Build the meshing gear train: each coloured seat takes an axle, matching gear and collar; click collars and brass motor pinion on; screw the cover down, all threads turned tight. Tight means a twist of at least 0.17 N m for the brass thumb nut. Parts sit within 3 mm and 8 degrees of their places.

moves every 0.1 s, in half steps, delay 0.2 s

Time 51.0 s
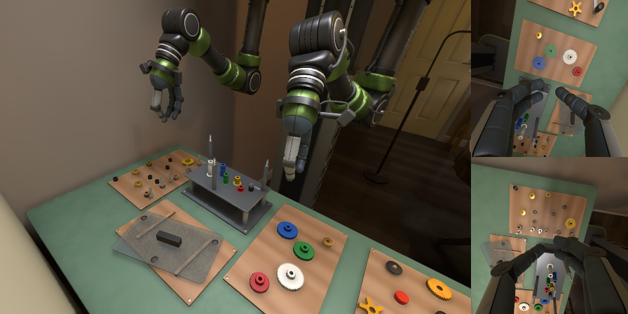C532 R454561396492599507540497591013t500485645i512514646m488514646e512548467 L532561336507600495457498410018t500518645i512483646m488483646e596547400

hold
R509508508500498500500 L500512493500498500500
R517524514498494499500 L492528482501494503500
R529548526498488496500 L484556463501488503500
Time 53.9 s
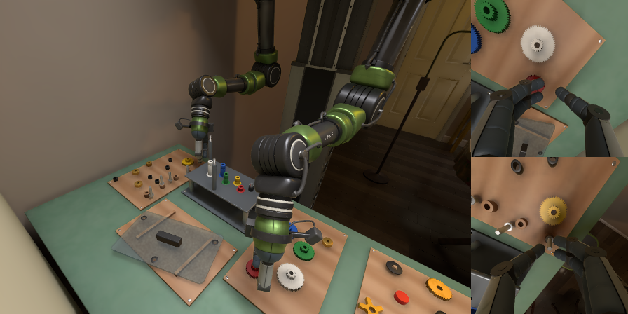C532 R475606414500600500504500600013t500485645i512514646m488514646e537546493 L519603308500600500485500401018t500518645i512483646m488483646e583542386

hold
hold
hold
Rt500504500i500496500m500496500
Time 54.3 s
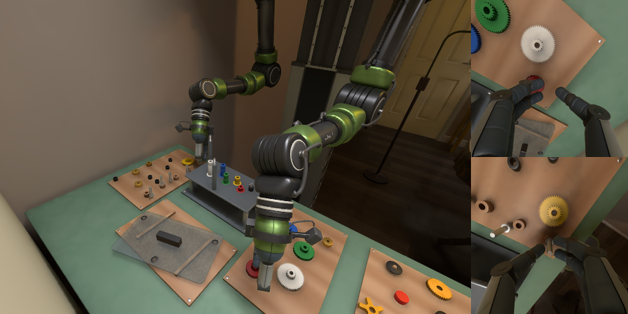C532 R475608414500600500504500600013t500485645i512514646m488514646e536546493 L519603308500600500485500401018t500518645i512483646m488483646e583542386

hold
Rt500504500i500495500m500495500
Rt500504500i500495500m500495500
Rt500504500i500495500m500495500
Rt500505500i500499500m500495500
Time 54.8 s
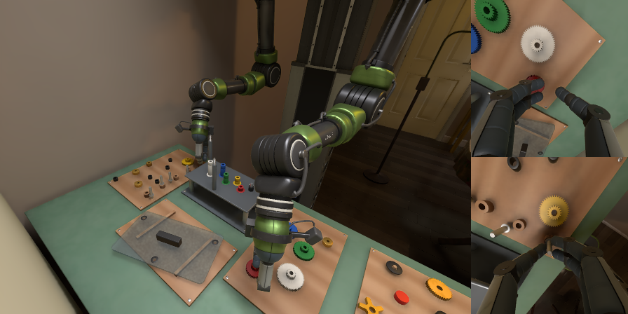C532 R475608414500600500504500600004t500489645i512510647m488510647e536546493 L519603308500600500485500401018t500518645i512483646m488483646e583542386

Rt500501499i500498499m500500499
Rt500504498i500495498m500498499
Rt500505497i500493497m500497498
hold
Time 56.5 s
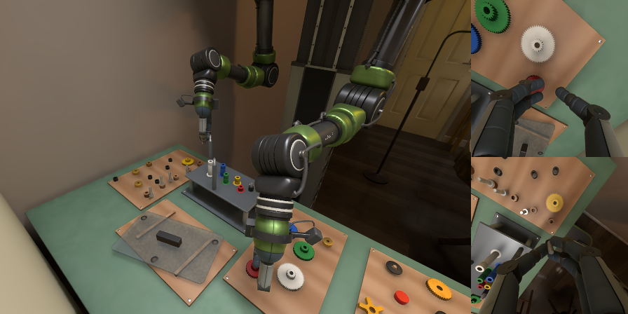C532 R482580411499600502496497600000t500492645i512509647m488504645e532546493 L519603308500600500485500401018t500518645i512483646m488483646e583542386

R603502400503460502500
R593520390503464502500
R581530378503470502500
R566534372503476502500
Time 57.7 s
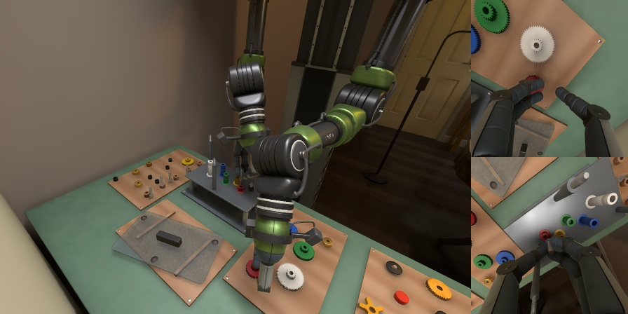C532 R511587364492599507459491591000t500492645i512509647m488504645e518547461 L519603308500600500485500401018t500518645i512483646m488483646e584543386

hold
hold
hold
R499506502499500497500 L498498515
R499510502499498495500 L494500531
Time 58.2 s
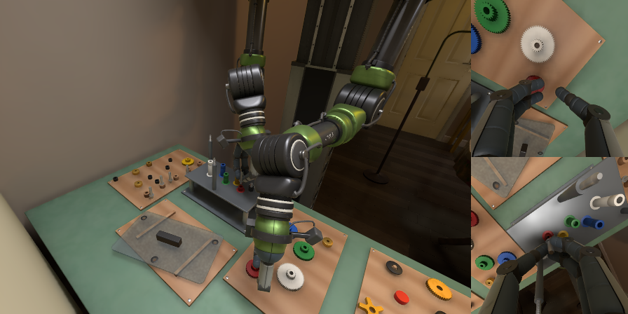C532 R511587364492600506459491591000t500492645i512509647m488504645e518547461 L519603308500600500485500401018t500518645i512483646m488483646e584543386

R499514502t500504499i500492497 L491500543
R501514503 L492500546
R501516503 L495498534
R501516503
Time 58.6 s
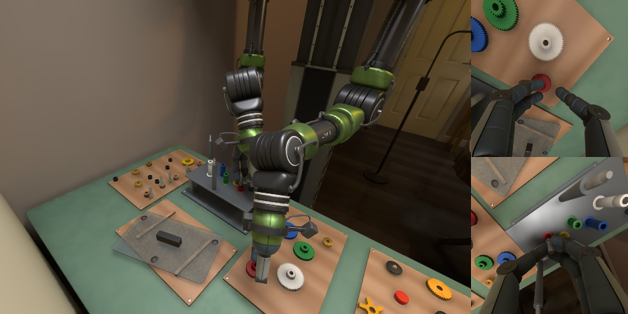C532 R511589364495600506458492591000t500492645i512509647m488504645e518547461 L518603313500600500485500401018t500518645i512483646m488483646e585544389

R501518503
R500520504
R500524504
R500524504
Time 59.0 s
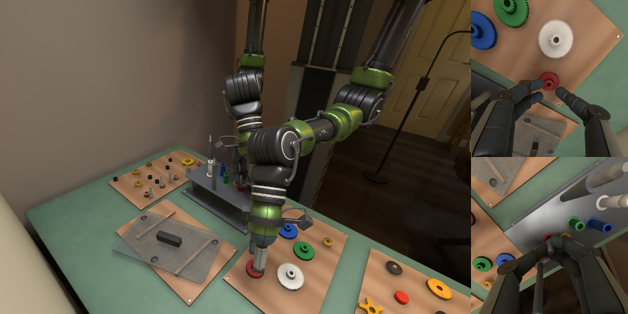C532 R511591364494600505458493591000t500492645i512509646m488504645e518547461 L518603316500600500485500401018t500518645i512483646m488483646e585544390

R500514504
R501504505
R501500503
R501496503
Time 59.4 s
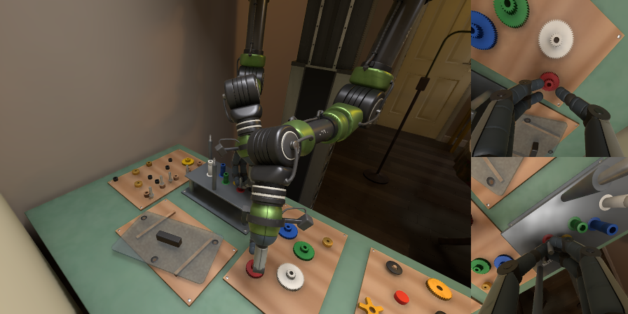C532 R511593364494600505458493591000t500492645i512509646m488504645e518547462 L518603316500600500485500401018t500518645i512483646m488483646e585544390

hold
hold
L501498503
hold
R502498501
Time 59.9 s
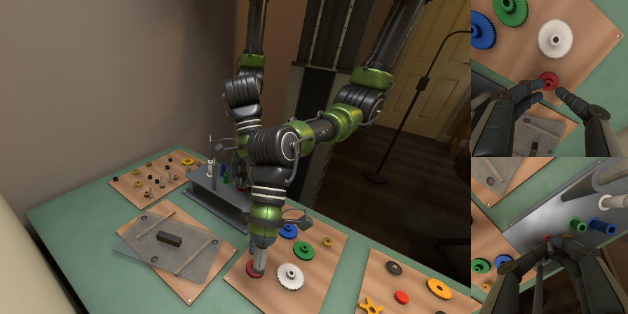C532 R511592364495600506458493591000t500492645i512509647m488504645e518547462 L517603316500600500485500401018t500518645i512483646m488483646e585544390

hold
Rt500502499i500496499 L499502502
Rt500499500i500499500 L501510503501500498500
Rt500498500i500501500m500502500 L501520503
Rt500497500i500503499m500503500 L501528503
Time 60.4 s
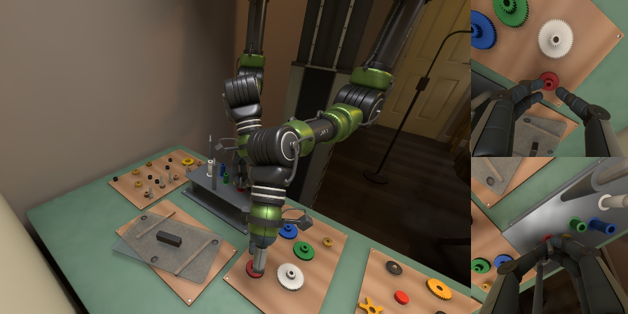C532 R511592364495600506458493591000t500491645i512509647m488504645e518547462 L517604316500600500485500401018t500518645i512483646m488483646e585544390

Rt500496500i500504499m500505500 L502530501
Rt500496500i500504500m500506501 L500524500
Rt500497500m500506501 L502516501
Rt500498500i500501500m500505501
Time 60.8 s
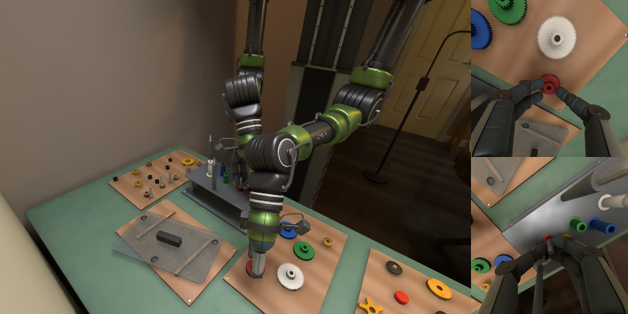C532 R511592364495600506458493591005t500488645i512512646m488507644e518547462 L517608316501600500485501401018t500518645i512483646m488483646e585544390

Rm500504501
L501500503
hold
Rm500501501
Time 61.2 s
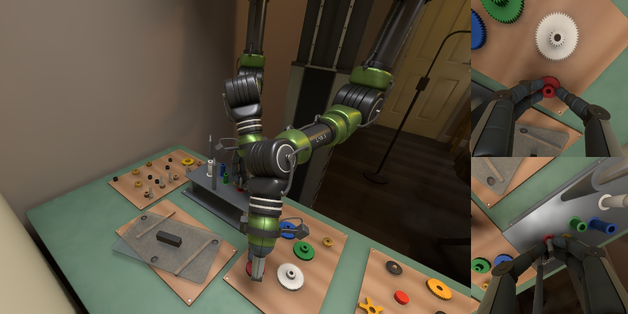C532 R511592364495600506458493591011t500485645i512514646m488513646e518547462 L517609316501600500485501401018t500518645i512483646m488483646e584544389

R501496503t500498500i500502500m500502501 Lt500496500i500503500m500503500
R501480503 Li500504500m500504500
R501458503 Lt500498500i500504500
R495426504500502500500m500501500 Lt500501500i500504500m500504500
R488402509500504500500 Li500504500m500504500
R466402524498512499500 Lt500501500i500499500m500504500
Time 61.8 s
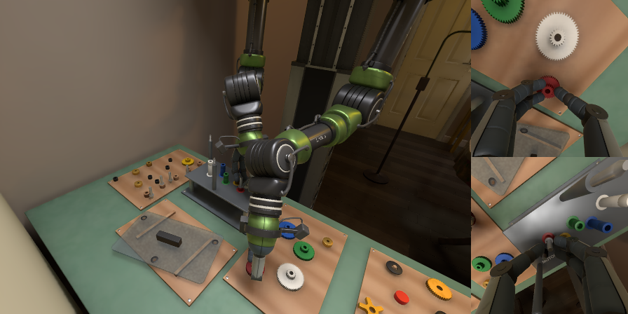C532 R511589364495600506458493591015t500483645i512515646m488515647e518547461 L517609316501600500485501401012t500516646i512486646m488486646e584544389

R440420540498520499500 Lm500504500
R411454555498528499500 Lt500495498i500503499m500501499
R390486564498534499500 Lt500489496i500508498m500505498
R380516565498538499500 Lt500485494i500511496m500509496
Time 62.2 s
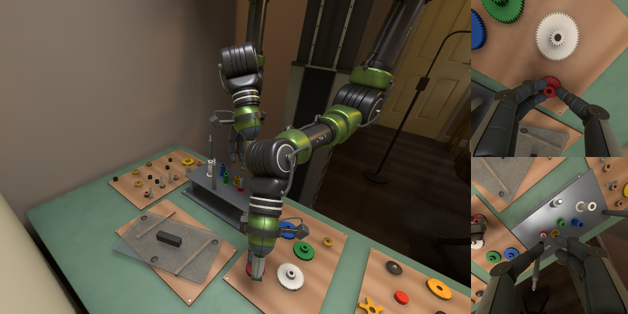C532 R505574368496600505465494593015t500483645i512516646m488515647e517547462 L517609316501600501485501401013t500518646i512487646m488490646e584544389

R375532562497540498500 Lt500488495i500508497m500507497
R374542555497540498500 Li500508497m500507497
R373548549496540500500 Lt500488495
R370552541497538501500
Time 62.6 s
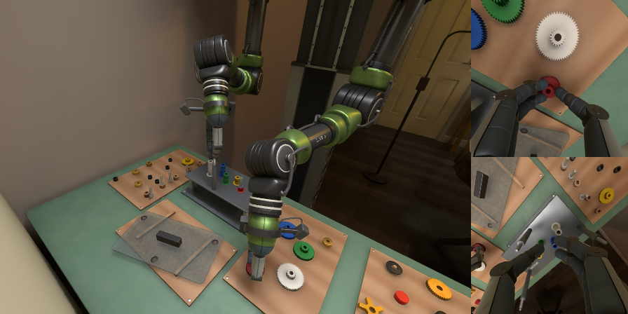C532 R485576377498600504485496599015t500483645i512516646m488515647e516548468 L517609316501600500485501401010t500516645i512489646m488490646e585544389

R369556536497538501500 Lt500487495i500508497
R370560529497536501500 Lm500507497
R373566524497534501500
R386578518496528502500 Lt500486494i500509497m500508497
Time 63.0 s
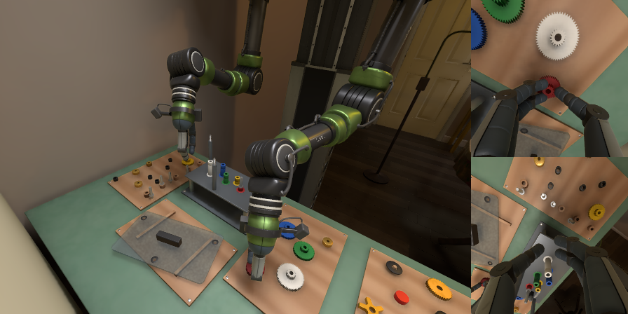C532 R464585384500600502507498600015t500483645i512516646m488515647e514548468 L517609316501600500485500401010t500516645i512489646m488490646e585544389

R403586512496524502500
R433582508
R460568505499510502500 Lt500485494
R483544502
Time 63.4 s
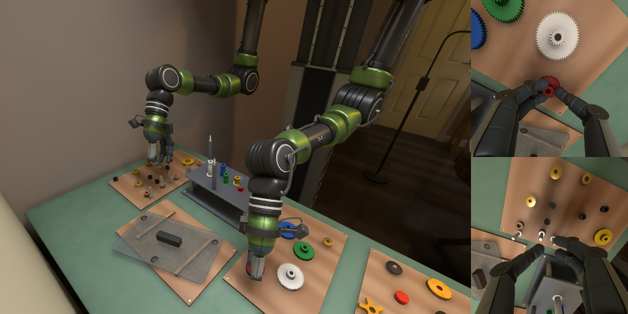C532 R448596386501600501521499598015t500483645i512516646m488515647e510547466 L517609316501600500485500401009t500516645i512490646m488490645e585544390

Li500510496m500509496
R500506500 Lt500484493
hold
hold
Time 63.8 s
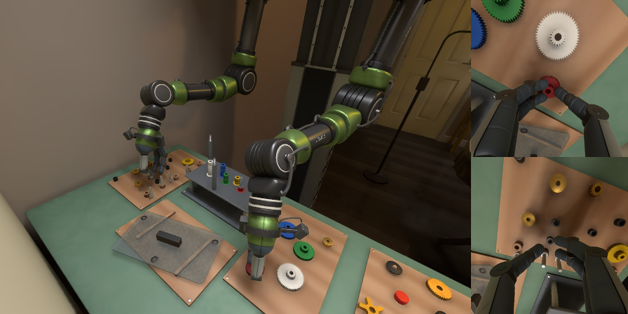C532 R442605387500600501525499597015t500483645i512516646m488515647e508547465 L517609316501600500485500401009t500516645i512490646m488490645e585544390

L501484505500498500500
L499468513500496500500
L495446536500492500500
L491428560502490501500
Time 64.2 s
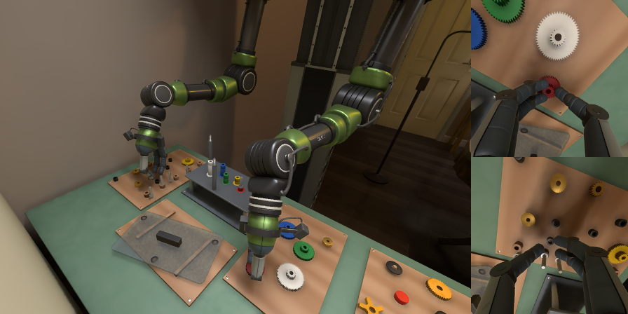C532 R442605387500600501525500597015t500483645i512516646m488515647e508547465 L517609316501600500486500401005t500513644i512491645m488491645e585544390

L488418581502486501500
L485414595502482501500
L484418604501480498500
L483422610501480498500
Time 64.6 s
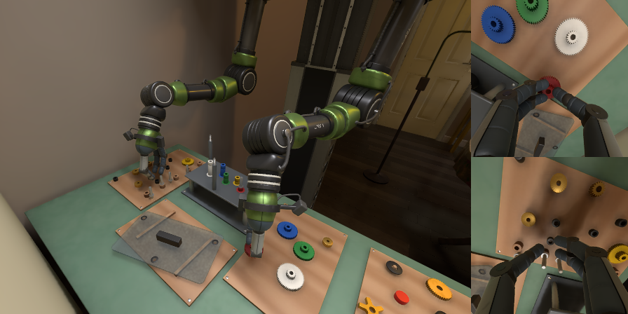C532 R442605387500600501525500597015t500483645i512516646m488515647e508547465 L516599323500600501490501400005t500513644i512490645m488491645e586545393

L483430615503482499500
L483436619503484499500
L483448619503488499500
L484460613t500488495i500510496m500510496
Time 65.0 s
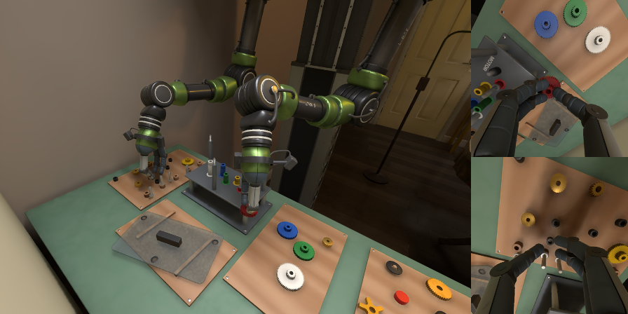C532 R442605387500600501525500597015t500483645i512516646m488515647e508547465 L513585343500600501502501400005t500513644i512490645m488491645e588546400

L487480592
L490496566
L495504536
hold
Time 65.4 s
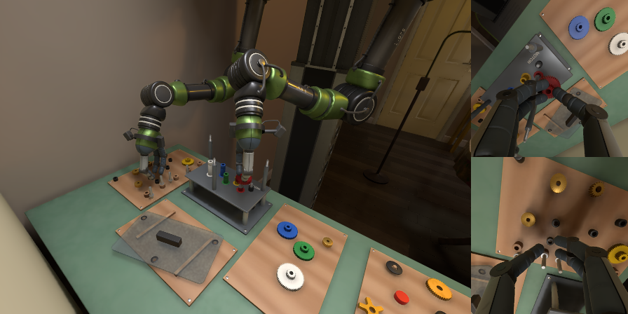C532 R442605387500600500525500597015t500483645i512516646m488515647e508547465 L510580359500600501506501400005t500513644i512491645m488491645e588546403

L501502505
hold
hold
hold
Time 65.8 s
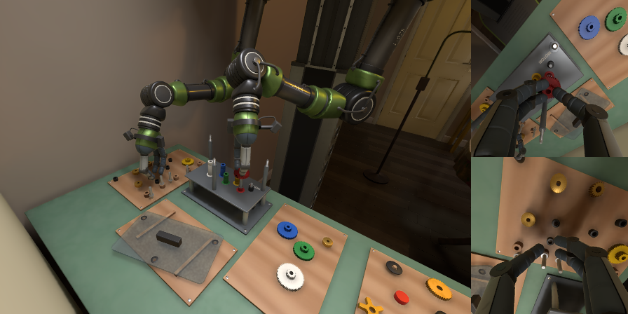C532 R442605387500600500525500597015t500483645i512516646m488515647e508547465 L509580363501600502507502400005t500513644i512491645m488491645e588546404

R503506499 L502504501501500503500
R504514498497500501500 L502510501
R504526498 L503514499
R504532500 L503514499
R503530502500500500500 L503514502
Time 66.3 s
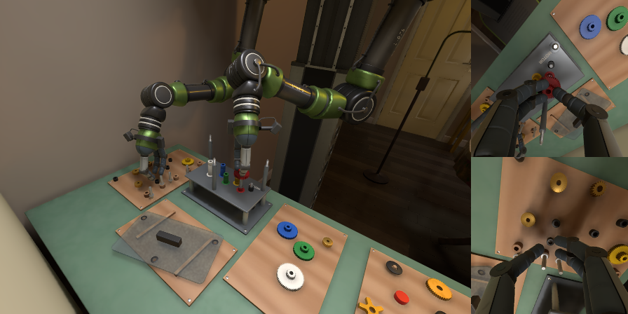C532 R442606386500600500525500597015t500483645i512516646m488515647e508547465 L509581363500600502507502400005t500513644i512491645m488491645e589546404

R502522501 L503512502499502502500
R502512501 L502508501
L502504501
hold
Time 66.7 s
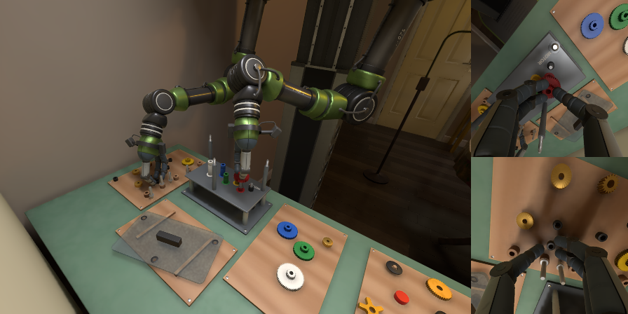C532 R443611386500600500525500597015t500483645i512516646m488515647e508547465 L509583363500600502506502400005t500513644i512491645m488491645e589547404

hold
hold
Rt500505500i500495500m500495500 L502506501
L503514502
Rt500505500i500495500m500495500 L503522502
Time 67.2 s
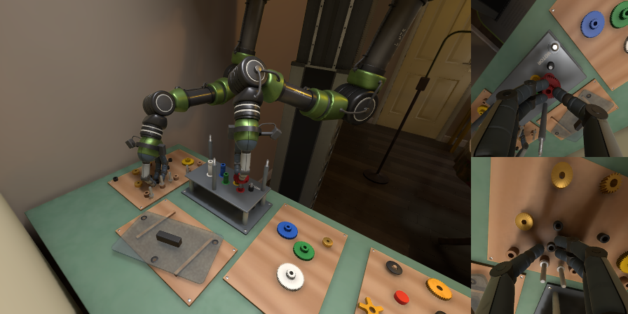C532 R443611386500600500525500597014t500484645i512515647m488515647e508547465 L509584363499600502506502400005t500513644i512491645m488491645e590547404

Rt500505500i500495500m500494500 L503524502
Rt500501500i500495500m500494500 L503524502
Rt500502499i500499499m500498499 L503522502
Rt500505498i500497498m500497498 L502518501
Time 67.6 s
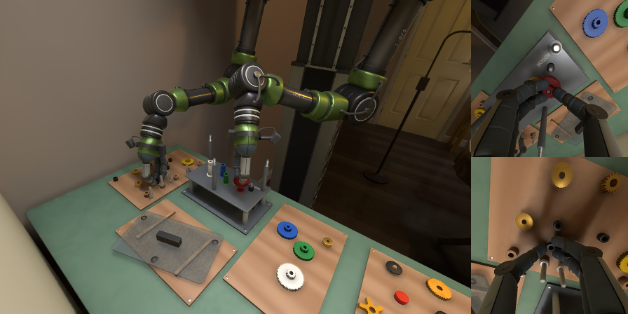C532 R443611386500600500525500597006t500488646i512511647m488510647e508547465 L509587363499600502506502400005t500513644i512491645m488491645e590547404

Rt500509496i500496497m500496497 L502514501
Rt500508497i500496498m500495498 L502504501
Ri500495498 L502496501
Rm500494498
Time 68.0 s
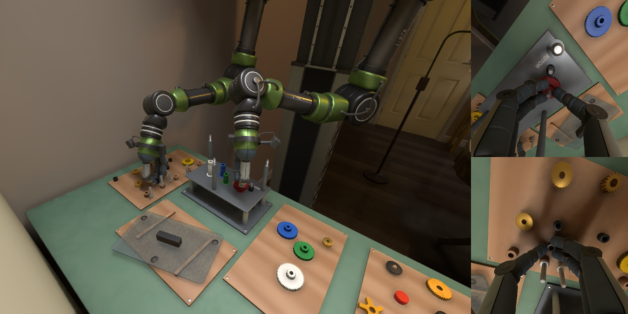C532 R443611386500600500525500597004t500489645i512510646m488510647e508547465 L509590363499600502506502400005t500513644i512491645m488491645e591547404

hold
L502496501t500489496i500511495
hold
hold
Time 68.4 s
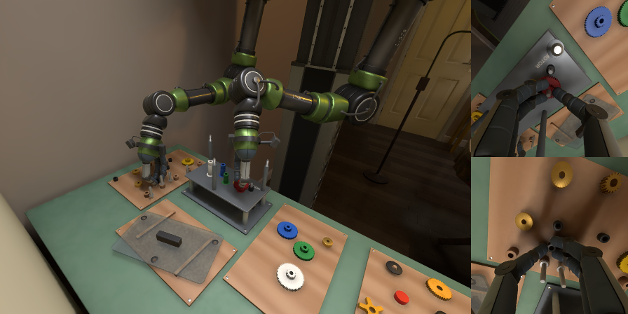C532 R443611386500600500525500597003t500489645i512510646m488510647e508547465 L510590363499600502506502400005t500513644i512491645m488491645e591547404

hold
Lt500494498i500505498m500505498
Lt500499500i500500501m500499500
Lt500501500i500498500m500498500
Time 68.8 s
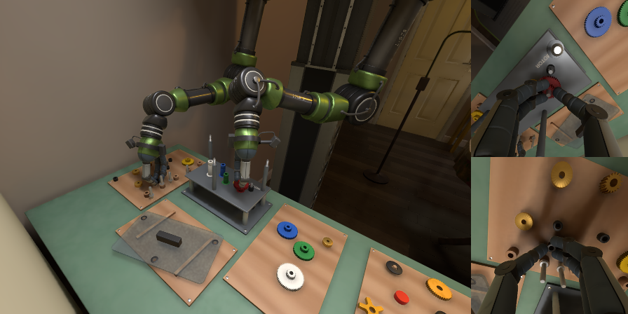C532 R443611386500600500525500597003t500489645i512510646m488510647e508547465 L510590363499600502506502400006t500514644i512491645m488491645e591547404

Lt500502500i500498500m500497500
hold
Lm500499500
hold
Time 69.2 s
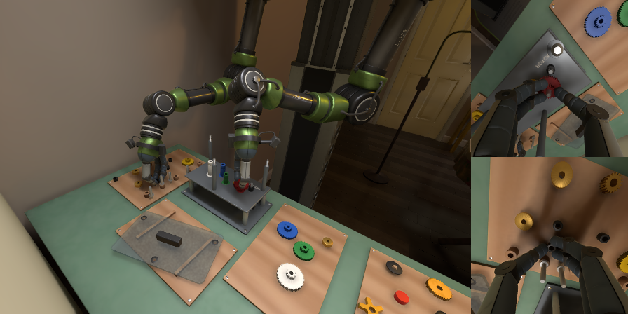C532 R443611386500600500525500597003t500489645i512510646m488510647e508547465 L510590363499600502506502400010t500516645i512489646m488488645e591547404

Li500499500
Li500499499
hold
hold
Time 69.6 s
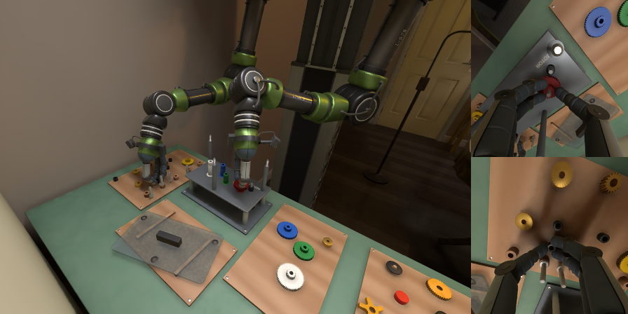C532 R443611386500600500525500597003t500489645i512510646m488510647e508547465 L510590363499600502506502400012t500516645i512488646m488488645e591547404

hold
R502482501 L502482501
R504462500 L503466499
R511430501 L504448489i500498501m500498500
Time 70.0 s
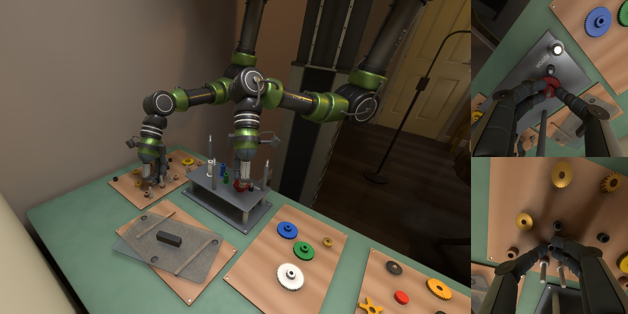C532 R443611386500600500525500597003t500489645i512510646m488510647e508547465 L510590363499600502506502400012t500516645i512487645m488488645e591547404

R521404503 L510444474500502500500i500497501m500497500
R538386506502498501500 L521456443500504500500t500501500i500497501m500496501
R558382508503496499500 L537478415500506500500t500501501i500497501
R580392509503492499500 L553506399498510499500
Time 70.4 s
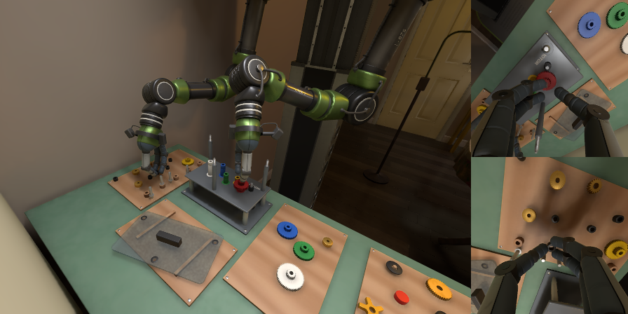C532 R445598387500600499525501597003t500489645i512510646m488510647e510547466 L510581359499600502505502400014t500516645i512485646m488485646e590547403

R598406506503488499500 L569530399498514499500
R616424502503482499500 L585550412498516499500t500501500
R626440494503478499500 L596560426498518499500
R632458486504474498500 L601566440497520501500
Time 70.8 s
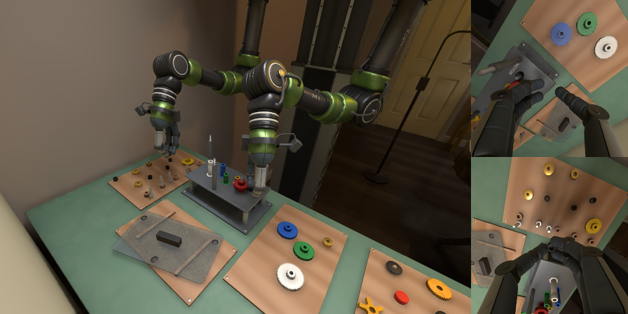C532 R459582387499600501519499598003t500489645i512510646m488510647e515548470 L520584343500600502498502400017t500518646i512484646m488484646e594547402

R632470474504472498500 L603570448497520501500
R630482462504470498500 L603570453497516501500
R627492448503468499500 L596566453
R623500434501468498500 L578552460
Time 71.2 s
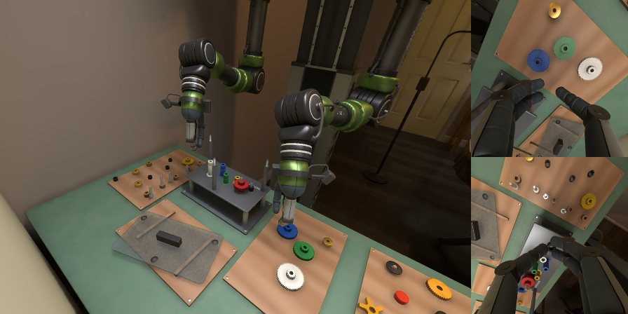C532 R480576384499600503504497600003t500489645i512510646m488510647e518549473 L536596334500600502487502401018t500518645i512484646m488484646e604548406

R616508426501470498500 L556538467
R607516421501472498500 L534520480498500499500
R596524421501476498500 L517510491
R574528434500482500500
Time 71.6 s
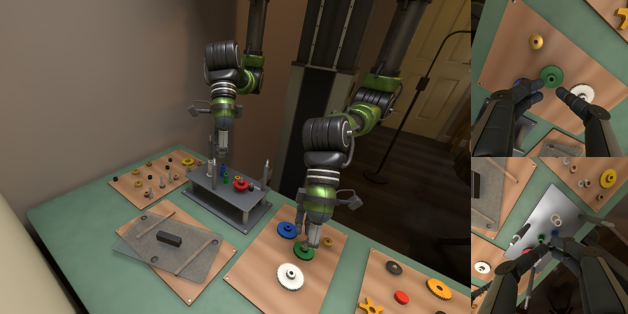C532 R497577374499600504489496599003t500489645i512510646m488510647e518548469 L546603328500600501486501401018t500518645i512484646m488484646e607549409

R550528453
R528520475498494499500
R512512491
hold
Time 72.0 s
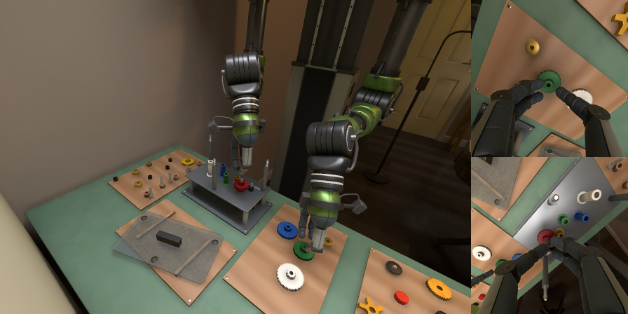C532 R509581363498600505479495598003t500489645i512510646m488510647e518547461 L548604327500600501486501401018t500518645i512484646m488484646e607549409

hold
hold
R501504503497500501500
R501510503495500501500
